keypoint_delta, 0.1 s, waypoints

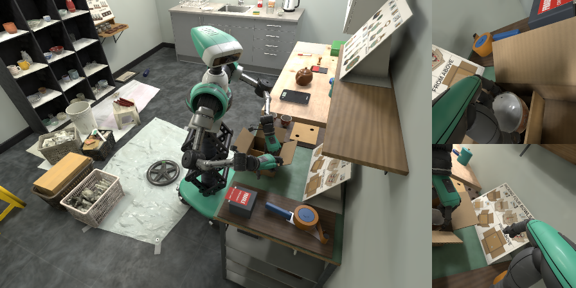R 210 841 739, 32 94 14, 84 -35 42, 96, tips 15 -12 123, 24 105 125, 6 106 125, -10 40 66, -21 39 60. L 263 1000 969, 0 100 0, -28 0 96, 44, tips 15 -9 125, 15 -90 126, 6 -45 63, -10 -43 56, -22 -42 51. Base. Camera 1930, -3 67 74, 100 4 0

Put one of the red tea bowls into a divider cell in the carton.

R500501500501500501500499501t500500500i500500500m500500500r500500500l500500499 L502521499503499489495500516t501487499i501512500m500500500r500500500l500500500
